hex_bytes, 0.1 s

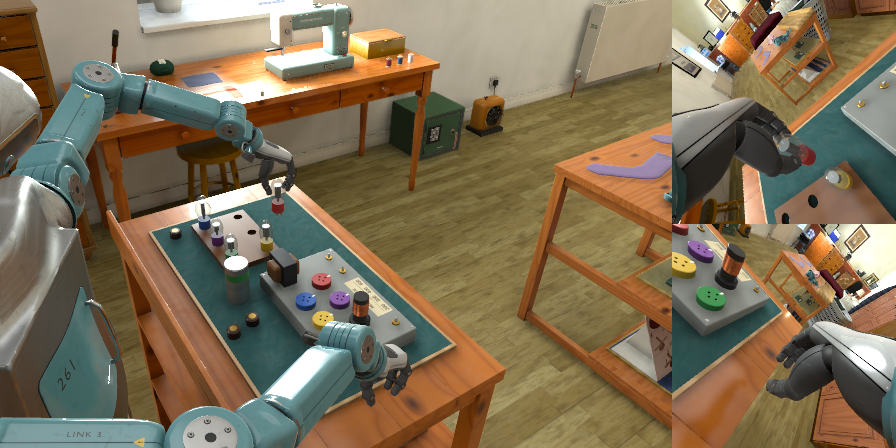R 103 811 674, 0 100 0, 76 0 65, 32, tips 15 23 125, 21 70 126, 4 70 126. L -123 723 1226, -1 100 0, -84 -1 -55, 31, tips 15 -24 124, 21 -70 126, 4 -70 125. Base. Camera 915, 2 56 83, 100 -3 0

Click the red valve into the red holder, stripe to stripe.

800800800800800800A9580080080080080080080080080090F79A7DB7EE8058BAD32800800800800800800800800800800800800
